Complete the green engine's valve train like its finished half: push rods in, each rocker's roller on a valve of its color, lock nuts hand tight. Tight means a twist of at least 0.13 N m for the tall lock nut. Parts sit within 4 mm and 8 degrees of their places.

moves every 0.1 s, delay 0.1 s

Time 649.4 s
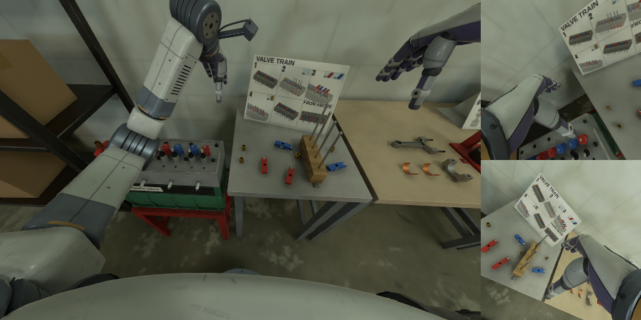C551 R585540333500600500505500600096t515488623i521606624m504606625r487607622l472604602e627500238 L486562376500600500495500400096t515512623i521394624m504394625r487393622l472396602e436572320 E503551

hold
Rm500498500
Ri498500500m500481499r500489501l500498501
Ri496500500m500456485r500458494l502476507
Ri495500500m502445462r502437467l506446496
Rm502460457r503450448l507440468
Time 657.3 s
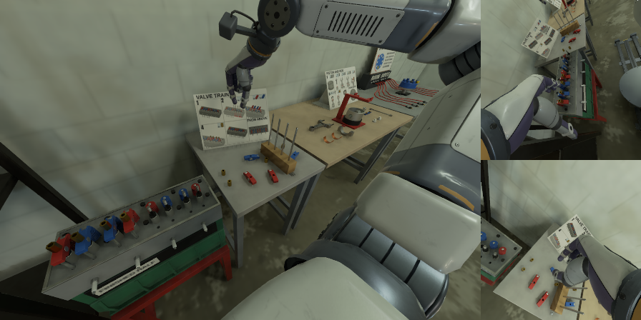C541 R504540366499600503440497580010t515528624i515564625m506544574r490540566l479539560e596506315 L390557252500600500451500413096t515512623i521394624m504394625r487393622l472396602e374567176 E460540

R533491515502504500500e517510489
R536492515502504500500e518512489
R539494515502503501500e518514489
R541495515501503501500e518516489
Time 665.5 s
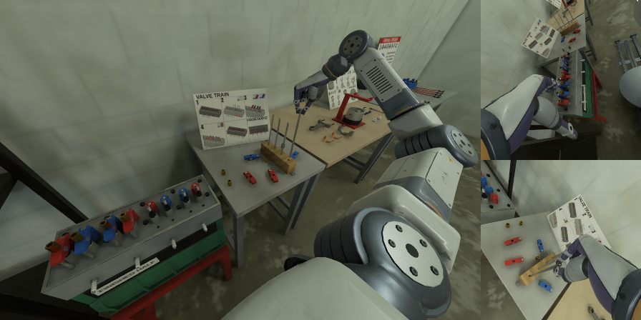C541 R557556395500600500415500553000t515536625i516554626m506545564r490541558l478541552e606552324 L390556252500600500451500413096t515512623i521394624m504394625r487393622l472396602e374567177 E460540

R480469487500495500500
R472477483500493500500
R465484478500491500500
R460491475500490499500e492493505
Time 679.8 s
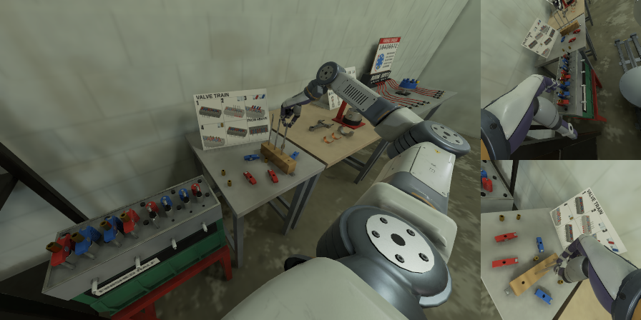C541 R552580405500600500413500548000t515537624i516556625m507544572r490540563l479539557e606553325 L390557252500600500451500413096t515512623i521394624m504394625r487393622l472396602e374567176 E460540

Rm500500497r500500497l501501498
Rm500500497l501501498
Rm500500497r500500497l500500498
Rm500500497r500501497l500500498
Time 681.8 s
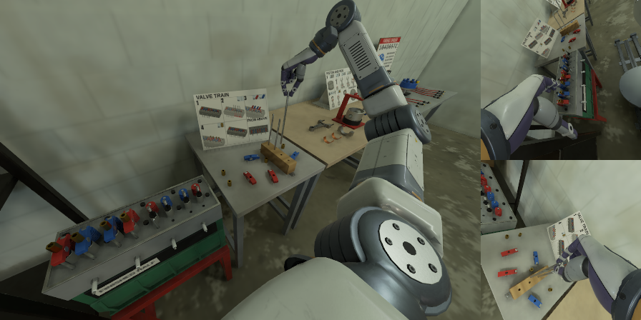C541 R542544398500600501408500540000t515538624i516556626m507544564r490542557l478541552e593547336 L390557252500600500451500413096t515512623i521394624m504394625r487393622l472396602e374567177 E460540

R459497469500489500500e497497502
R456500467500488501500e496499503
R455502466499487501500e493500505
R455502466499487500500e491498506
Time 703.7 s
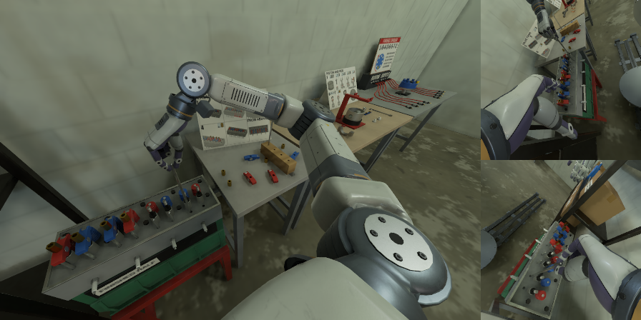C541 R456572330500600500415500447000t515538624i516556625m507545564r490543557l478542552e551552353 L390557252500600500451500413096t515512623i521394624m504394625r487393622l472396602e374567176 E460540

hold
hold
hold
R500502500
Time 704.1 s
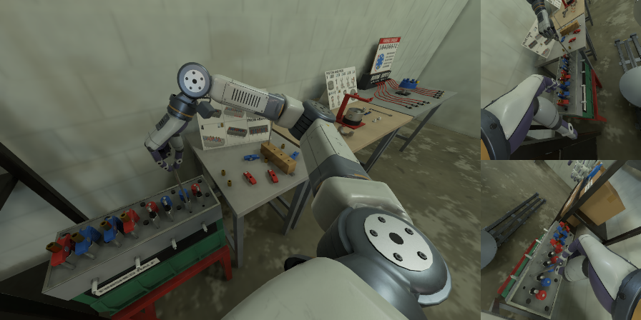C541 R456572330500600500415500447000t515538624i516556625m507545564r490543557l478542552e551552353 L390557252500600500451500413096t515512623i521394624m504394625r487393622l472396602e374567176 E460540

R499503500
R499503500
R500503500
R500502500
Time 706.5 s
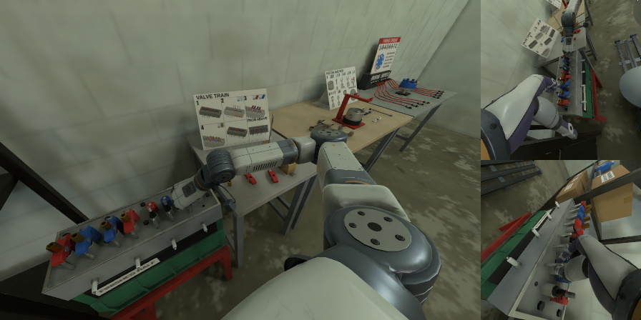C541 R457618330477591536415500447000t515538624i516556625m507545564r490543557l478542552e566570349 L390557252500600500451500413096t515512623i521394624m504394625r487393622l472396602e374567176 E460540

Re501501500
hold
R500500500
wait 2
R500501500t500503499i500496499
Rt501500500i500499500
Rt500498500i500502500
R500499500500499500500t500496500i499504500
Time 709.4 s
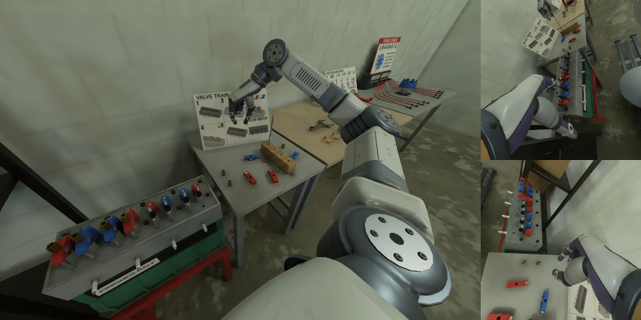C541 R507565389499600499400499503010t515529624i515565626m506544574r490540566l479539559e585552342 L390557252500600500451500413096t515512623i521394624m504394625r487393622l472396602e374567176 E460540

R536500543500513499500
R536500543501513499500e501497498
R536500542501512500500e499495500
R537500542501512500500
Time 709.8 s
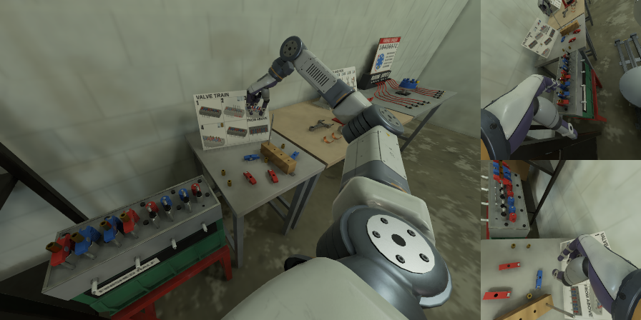C541 R521564405499600500402499520010t515529624i515565626m506544574r490540566l479539559e585550342 L390557252500600500451500413096t515512623i521394624m504394625r487393622l472396602e374567177 E460540

R536501542500512499500
R535502542500513499500
R529506536501511499500
R523511528501508499500
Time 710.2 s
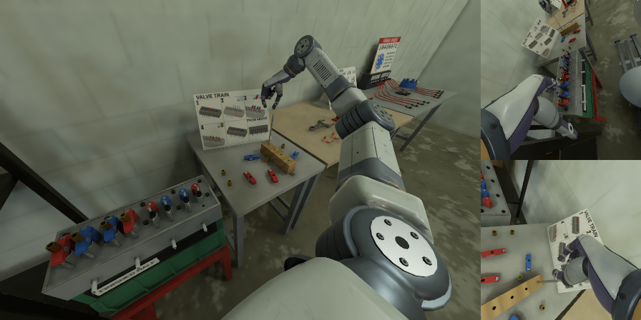C541 R536566422499600499407500537010t515529624i515565626m506544574r490540566l479539559e580548345 L390557252500600500451500413096t515512623i521394624m504394625r487393622l472396602e374567176 E460540

R514516517501505499500
R506518508
R502513503501501500500
R500506501
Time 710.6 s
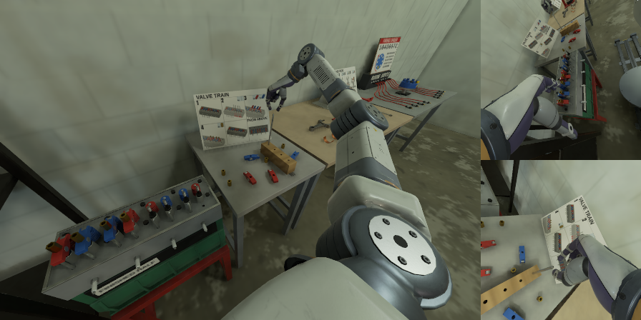C541 R540572427500600500409500541010t515529624i515565626m506544574r490540566l479539559e579550345 L390557252500600500451500413096t515512623i521394624m504394625r487393622l472396602e374567176 E460540

hold
hold
R500501500
hold
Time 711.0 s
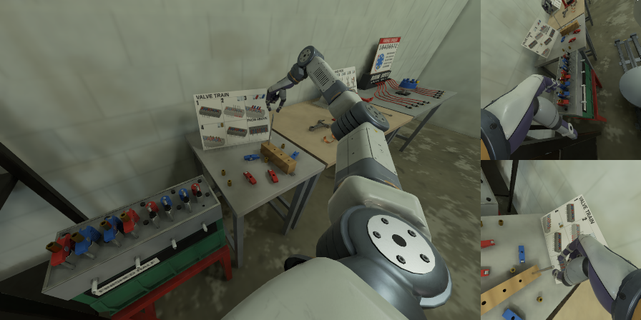C541 R540572427500600500409500541010t515529624i515565626m506544574r490540566l479539559e579550345 L390557252500600500451500413096t515512623i521394624m504394625r487393622l472396602e374567177 E460540

hold
hold
R500508500
R499516500
R500518500
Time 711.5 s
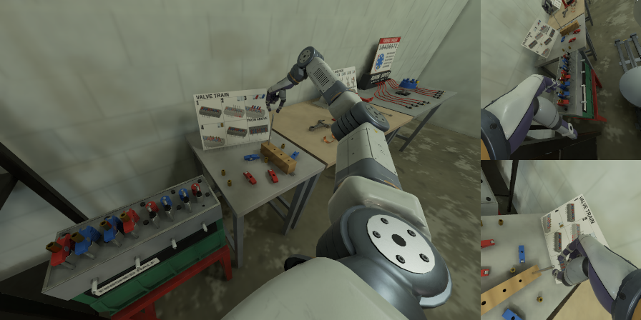C541 R540575427500600500409500541010t515529624i515565626m506544574r490540566l479539559e580552345 L390557252500600500451500413096t515512623i521394624m504394625r487393622l472396602e374567177 E460540

R500515500
R500509500
hold
hold
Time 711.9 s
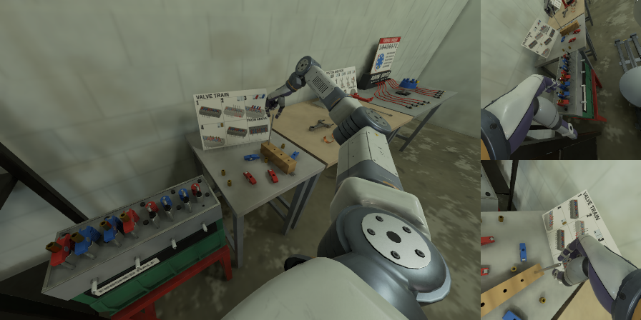C541 R540580427500600500409500541010t515529624i515565626m506544574r490540566l479539559e581553344 L390557252500600500451500413096t515512623i521394624m504394625r487393622l472396602e374567177 E460540

Rt500505500i500494500
hold
Rt500505500i501493500
Rt500505500i501493500
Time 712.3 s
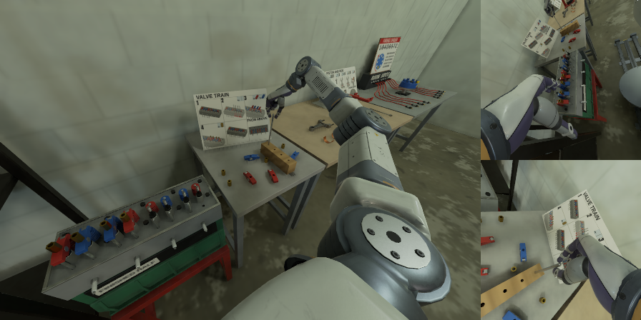C541 R540580427500600500409500541002t515534624i516558626m506544574r490540566l479539559e581553344 L390557252500600500451500413096t515512623i521394624m504394625r487393622l472396602e374567177 E460540

Rt500504500i501494500
Rt500505500i501493499
Rt500503499i500495498
Rt500507497i501492497m500500498r500500498l500500498
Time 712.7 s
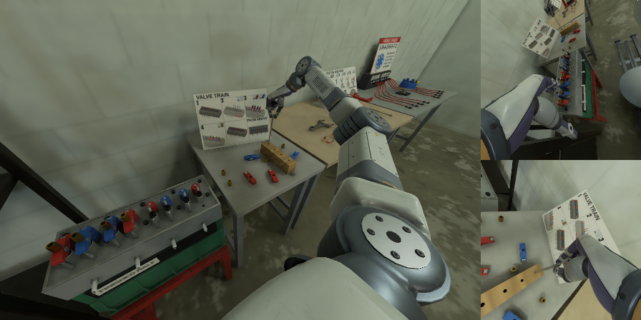C541 R540580427500600500409500541000t515535625i516554626m506544574r490540566l479539559e581553344 L390557252500600500451500413096t515512623i521394624m504394625r487393622l472396602e374567177 E460540

Rt501508497m500500497r500500497l501500497
Rt501509497i501492497m500500497r500500497
Rm500500497r500500497l501501497
Rt501508498m500500497r500500497
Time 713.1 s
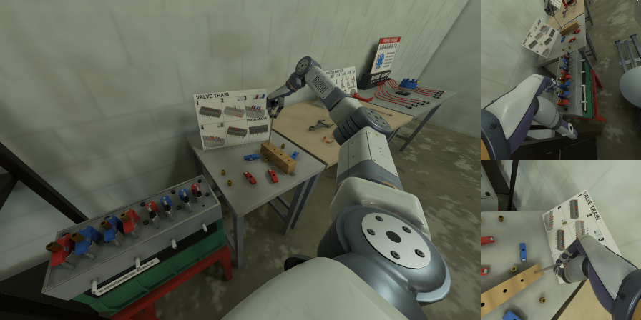C541 R540580427500600500409500541000t515536624i516554626m506544570r490540562l479540555e581553344 L390557252500600500451500413096t515512623i521394624m504394625r487393622l472396602e374567177 E460540

hold
Rm500500497r500500497l500500498
hold
R499498500m500500497r500501498l500501498
R499495500
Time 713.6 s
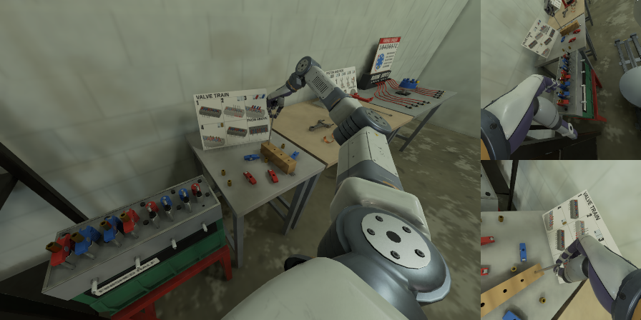C541 R540580427500600500409500541000t515536624i516554626m506544567r490540559l479540553e581553344 L390557252500600500451500413096t515512623i521394624m504394625r487393622l472396602e374567177 E460540

R499492500
R499486500i501492498m500501498r499501499e496492502
R499479500e494487504
R499470500
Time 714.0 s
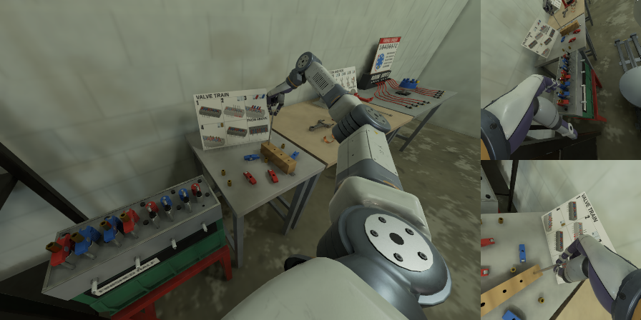C541 R539574427500600500409500541000t515536624i516554626m506545564r490542558l479541552e580550345 L390557252500600500451500413096t515512623i521394624m504394625r487393622l472396602e374567176 E460540

R499464500
R497459498500499500500
R495457496
R492458491500497499500
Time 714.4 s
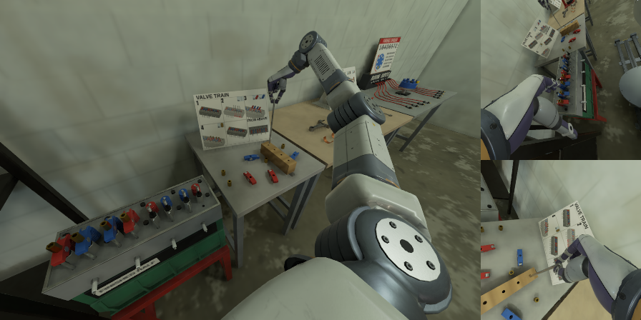C541 R538555426499600500408499540000t515536624i516554626m506545564r490542558l479541552e573543347 L390557252500600500451500413096t515512623i521394624m504394625r487393622l472396602e374567176 E460540

R489462486500495499500
R484471480500494500500
R479479473500492500500
R474487467500490500500
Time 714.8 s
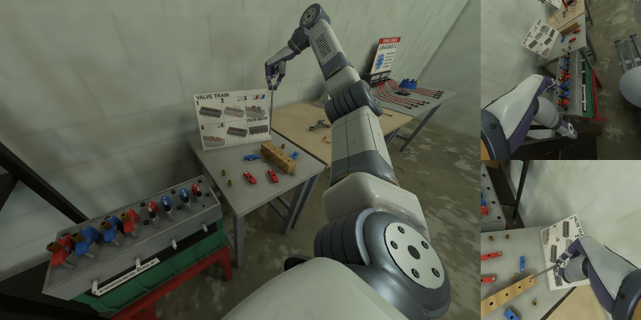C541 R531545418500600500405500532000t515536624i516554626m506545564r490542558l479541552e572539347 L390557252500600500451500413096t515512623i521394624m504394625r487393622l472396602e374567176 E460540

R470493462499488500500e512506496
R466498459499487500500
R464501456499486500500
R463503455499486501500
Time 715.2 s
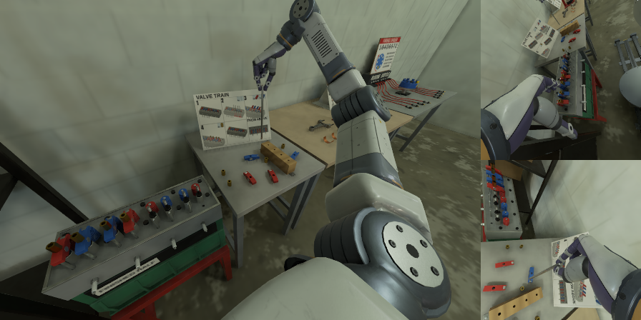C541 R518543401501600501401501514000t515536624i516554626m506545564r490542558l479541552e576542346 L390557252500600500451500413096t515512623i521394624m504394625r487393622l472396602e374567177 E460540

R463504455499486501500
R463504455499486501500e501503500
R463503454499486500500
R464503455500486500500
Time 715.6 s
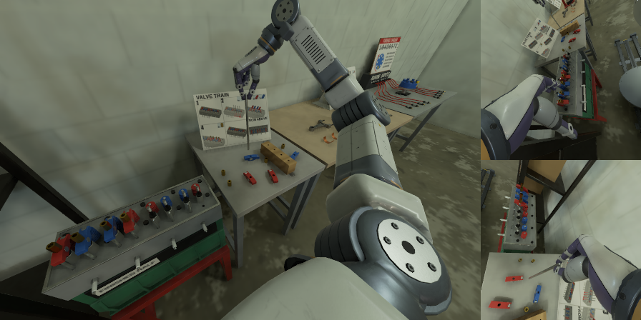C541 R501545379501600501400501491000t515536624i516554626m506545564r490542558l479541552e577544346 L390557252500600500451500413096t515512623i521394624m504394625r487393622l472396602e374568176 E460540

R463503455499485501500
R463503456499486501500
R463504456499486500500e483498506
R464504456499486500500
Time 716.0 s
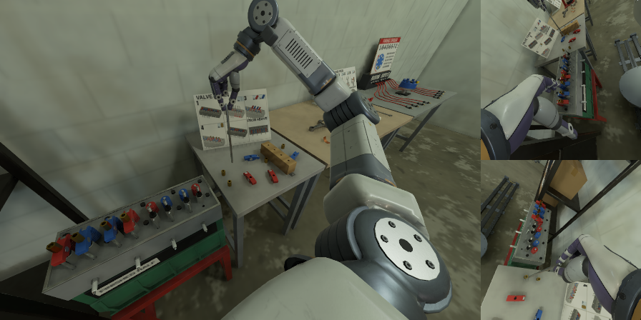C541 R487546363501600500404501473000t515536624i516554626m506545564r490542558l479541552e571544348 L390557252500600500451500413096t515512623i521394624m504394625r487393622l472396602e374567176 E460540

R466505457499487501500
R468509460500488501500
R471513464500489500500
R475518470499490500500
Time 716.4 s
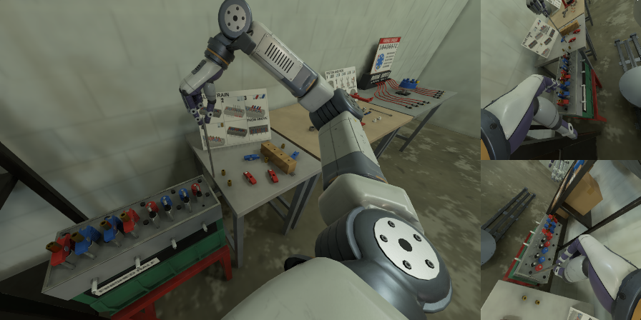C541 R474549346500600501410501456000t515536624i516554626m506545564r490542558l479541552e561544351 L390557252500600500451500413096t515512623i521394624m504394625r487393622l472396602e374567177 E460540

R480523476499492500500e490506503
R486526483500495501500
R491527488500496501500
R495528492
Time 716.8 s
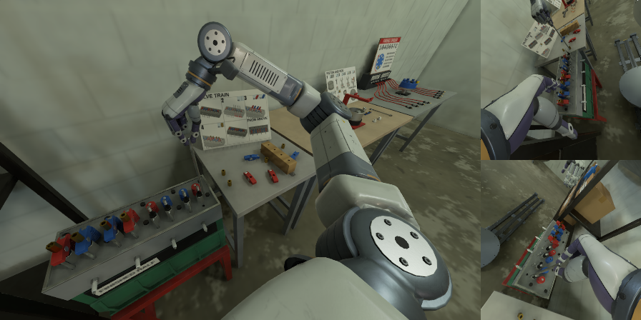C541 R467561337500600500415500447000t515536624i516554626m506545564r490542558l479541552e558548352 L390557252500600500451500413096t515512623i521394624m504394625r487393622l472396602e374567177 E460540

R497526496
R498520499
R500514500
R501509500
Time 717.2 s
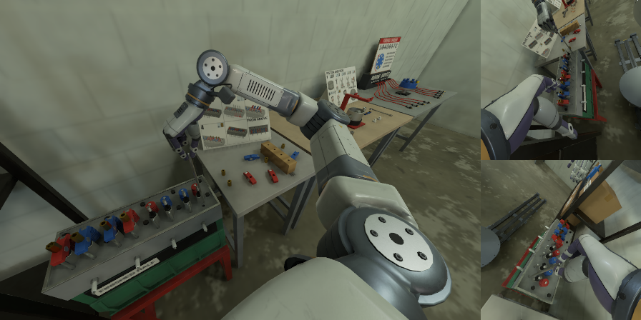C541 R466569336500600500415500447000t515536624i516554626m506545564r490542558l479541552e560552352 L390557252500600500451500413096t515512623i521394624m504394625r487393622l472396602e374567177 E460540

R500505500
hold
hold
Rt502508497r500501499
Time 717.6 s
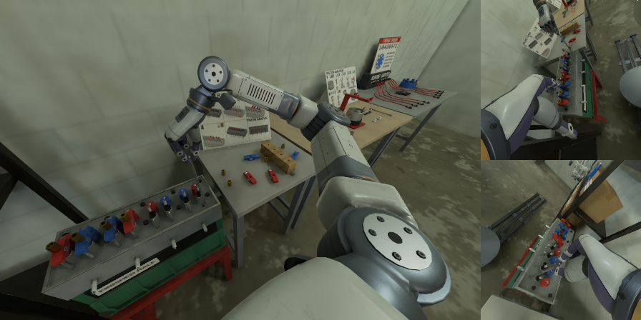C541 R466570336500600500415500447000t515536624i516554626m506545564r490542558l479541552e560553352 L390557252500600500451500413096t515512623i521394624m504394625r487393622l472396602e374567177 E460540

hold
hold
R500500500
hold
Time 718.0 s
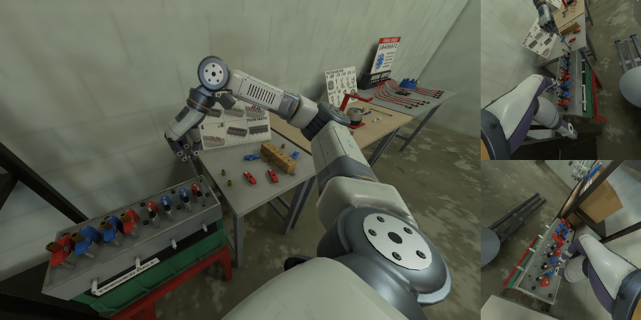C541 R466570336500600500415500447000t516536624i516554626m506545564r490542557l479541552e560553352 L390557252500600500451500413096t515512623i521394624m504394625r487393622l472396602e374567177 E460540

R499501499
R499502499
R498502499
R498502499
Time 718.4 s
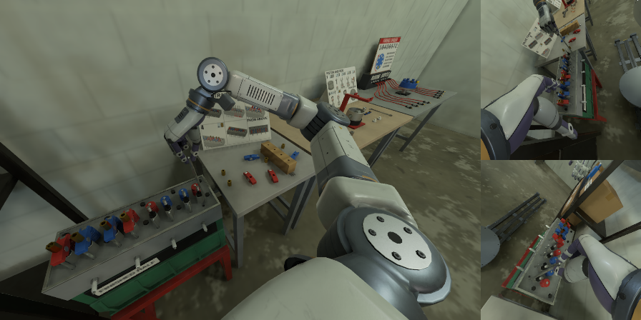C541 R465571336500600500415500447000t516536624i516554626m506545564r490542557l479541552e560553352 L390557252500600500451500413096t515512623i521394624m504394625r487393622l472396602e374567177 E460540

R498502499
hold
R499501499
hold
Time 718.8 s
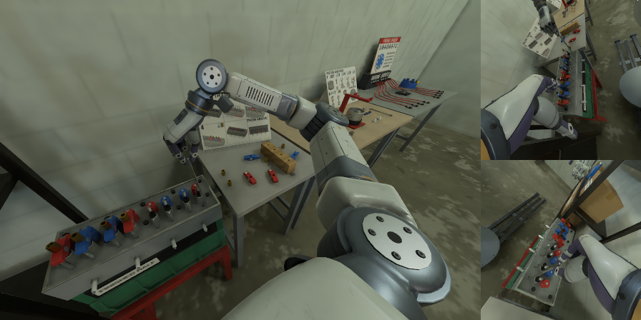C541 R465572336500600500415500447000t516536624i516554626m506545564r490542557l479541552e559553352 L390557252500600500451500413096t515512623i521394624m504394625r487393622l472396602e374567177 E460540

hold
hold
hold
R499500500
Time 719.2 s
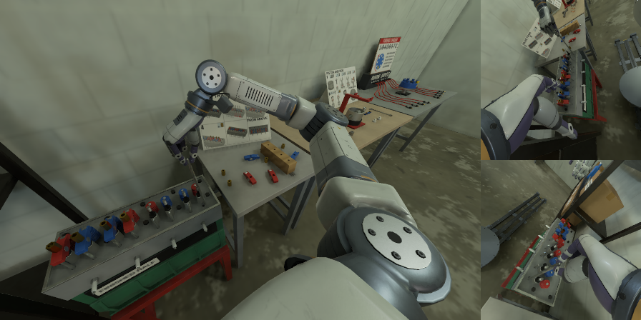C541 R465572336500600500415500447000t516536624i516554626m506545564r490542557l479541552e559553352 L390557252500600500451500413096t515512623i521394624m504394625r487393622l472396602e374567177 E460540

R498500499
R498500498
R497500498
R497500498
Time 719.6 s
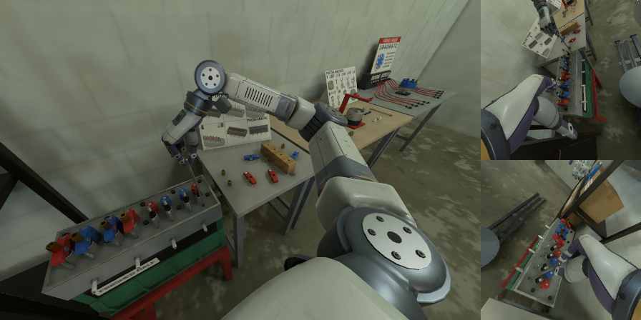C541 R464572335500600500415500447000t516536624i516554626m506545564r490542557l479541552e558553352 L390557252500600500451500413096t515512623i521394624m504394625r487393622l472396602e374567177 E460540

R497500498
hold
R498500499
hold
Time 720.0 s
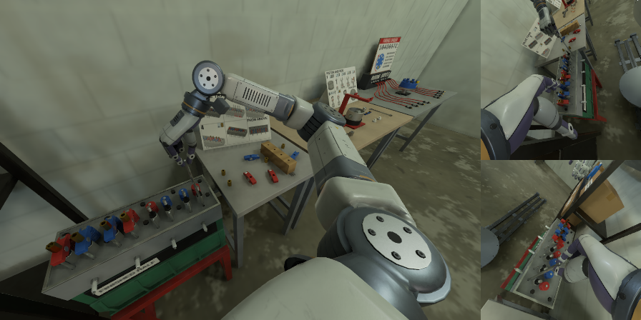C541 R463572334500600500415500447000t516536624i516554626m506545564r490542557l479541552e557553353 L390557252500600500451500413096t515512623i521394624m504394625r487393622l472396602e374567177 E460540

hold
hold
R500501500
R500503500
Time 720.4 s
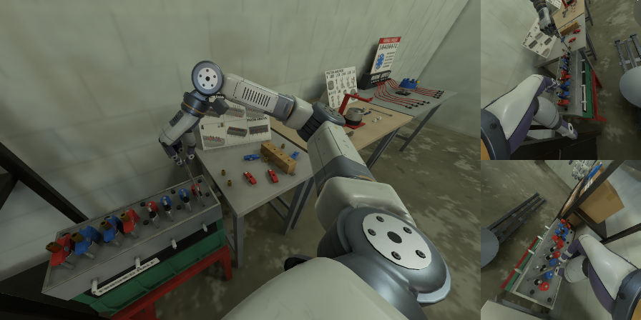C541 R463572334500600500415500447000t516536624i516554626m506545564r490542557l479541552e557553353 L390557252500600500451500413096t515512623i521394624m504394625r487393622l472396602e374567177 E460540

R500503500t501507498
R500503500
hold
hold
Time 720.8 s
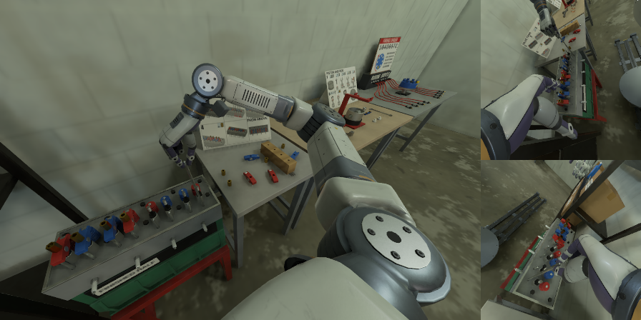C541 R463573334500600500415500447000t516536624i516554626m506545564r490542557l479541552e558554353 L390557252500600500451500413096t515512623i521394624m504394625r487393622l472396602e374567177 E460540

hold
hold
hold
R506507504
R511515507e515503497
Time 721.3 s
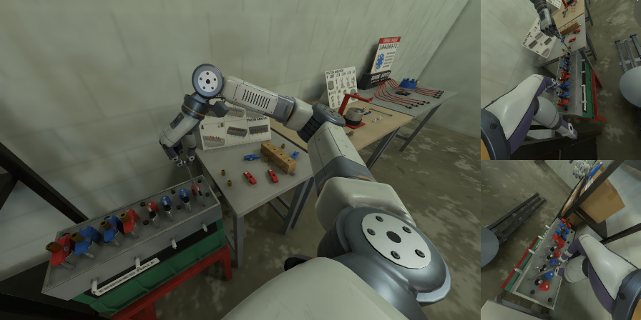C541 R463574335500600500415500447000t516536624i516554626m506545564r490542557l479541552e559554352 L390557252500600500451500413096t515512623i521394624m504394625r487393622l472396602e374567177 E460540

R511522507503499502500
R508526504506499504500
R505536501510500506500
R502543498513500507500
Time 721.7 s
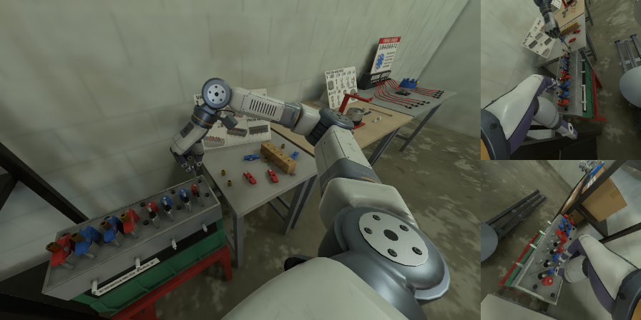C541 R466584337496600506415500447000t516536624i516554626m506545564r490542557l479541552e567558350 L390557252500600500451500413096t515512623i521394624m504394625r487393622l472396602e374567176 E460540

R502546497514500508500
R502546497514500509500
R502546498514500509500
R502541498512500508500t499508498i501491497
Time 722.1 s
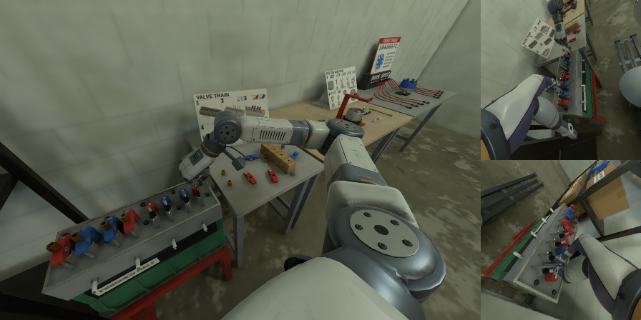C541 R467606337483594528415501447000t516536624i516554626m506545564r490542557l479541552e575565347 L390557252500600500451500413096t515512623i521394624m504394625r487393622l472396602e374567176 E460540

R501531498508500506500e510508494
R500521498504500503500e505502498
R500514499502500501500e501503499
R500511500t500505499i501494498m500500501r500500501
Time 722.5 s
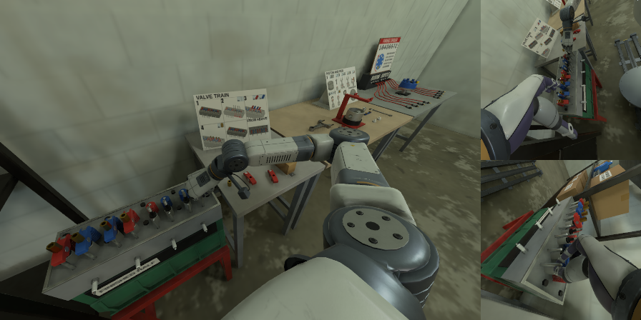C541 R467616337478591536415500447000t515536624i516553626m506545564r490542557l479541552e578567345 L390557252500600500451500413096t515512623i521394624m504394625r487393622l472396602e374567177 E460540

R500507500i501495498m500499502l500500501
R500504500m500499503r500499502l500499502
Rr500499502
R500501500m500500502
